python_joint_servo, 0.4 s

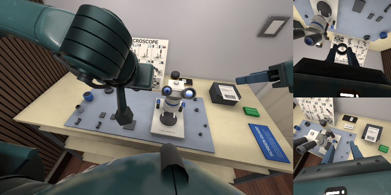R joints 110 81 -84 135 -89 65 -152, 413 -226 1156, 61 36 -71, 51 -86 0, 48. L joints 117 33 -87 140 -100 95 105, 358 90 1130, 63 0 -78, 0 100 0, 32. Torso joints 416. Base. Head 10 46. Camera 108 14 1345, 69 12 -72, 17 -99 0
right.servo_j([1.914, 1.412, -1.468, 2.350, -1.559, 1.132, -2.661])
right.gripper.move(0.048)
left.servo_j([2.036, 0.584, -1.525, 2.439, -1.741, 1.659, 1.837])
left.gripper.move(0.032)
torso.move(0.416)
base.move(0.000, 0.000, 0.000)
head.move(0.173, 0.802)

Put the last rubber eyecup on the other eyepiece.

right.servo_j([1.915, 1.411, -1.467, 2.349, -1.558, 1.133, -2.660])
left.servo_j([2.108, 0.315, -1.509, 2.373, -1.732, 1.705, 2.023])
left.gripper.move(0.000)
head.move(0.171, 0.801)
